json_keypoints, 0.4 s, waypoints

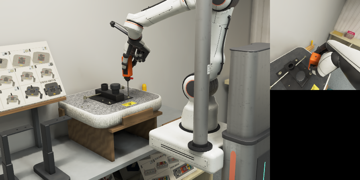R 536 -19 429, 39 11 -91, 34 -94 3, 35, tips 22 37 176, 33 94 178, 9 94 177, -14 61 79, -31 60 72. Base. Camera -692 1026 748, 72 -64 -27, -67 -74 -3
{"arm": {"points": [488.6, -32.3, 538.9, 526.4, 7.4, 428.6, 545.3, -44.4, 430.3], "thumb": [22.0, 37.4, 176.0], "index": [33.1, 93.8, 178.0], "middle": [9.0, 94.1, 177.4], "ring": [-14.2, 60.6, 79.4], "little": [-31.5, 59.8, 72.0]}, "base": [0.0, 0.0, 0.000]}

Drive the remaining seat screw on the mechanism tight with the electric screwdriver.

{"arm": {"points": [488.7, -32.3, 532.1, 528.6, -0.1, 421.7, 542.3, -37.8, 423.0], "thumb": [22.6, 77.3, 162.0], "index": [30.8, 71.8, 171.1], "middle": [7.8, 76.4, 170.3], "ring": [-14.4, 60.9, 79.2], "little": [-30.9, 59.8, 71.9]}, "base": [0.1, -0.1, 0.000]}
